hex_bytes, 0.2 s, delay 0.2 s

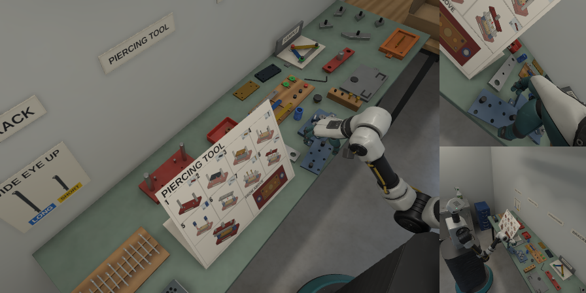R 317 839 594, 8 99 11, -83 1 56, 80, tips 15 -1 124, 23 94 125, 6 95 125, -10 40 66, -21 39 59. Base. Camera 917, -2 82 58, 100 2 0

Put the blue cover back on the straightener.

8268018DE8167EA7D72D7800800800800800800800800800800800800800800800800800800
